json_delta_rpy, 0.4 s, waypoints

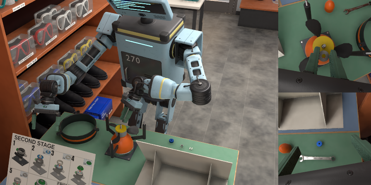R 671 -217 195, 55 22 -81, 38 -93 0, 110. L 416 89 197, 48 -20 -85, -38 -93 0, 22. Base. Camera 1529 845 1259, -71 -43 -56, -51 86 -1

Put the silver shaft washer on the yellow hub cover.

{"right": {"position": {"x": 0.0, "y": 0.2, "z": 0.4}}, "left": {"position": {"x": 8.8, "y": -2.2, "z": -1.6}, "rotation": {"roll": -0.1, "pitch": -0.5, "yaw": 0.4}, "grip": 0.00}, "base": {"forward": -0.2, "left": 0.2, "turn_left": 0.0}}
